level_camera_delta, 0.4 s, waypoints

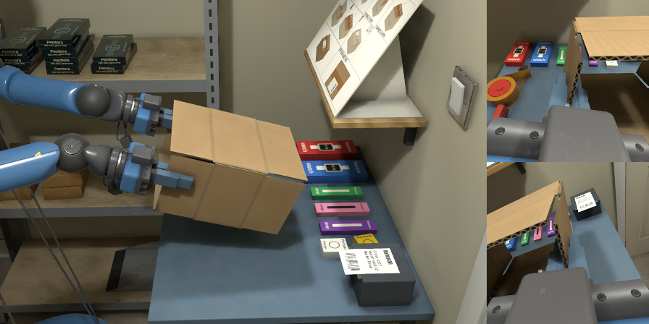R -110 573 857, 95 30 6, 1 19 -98, 7. L -128 575 1099, 95 29 9, 3 19 -98, 7. Base. Camera 834, 0 53 85, 100 -1 0

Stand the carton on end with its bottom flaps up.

R521493504478488544493 L517492504478489543493 B500500500
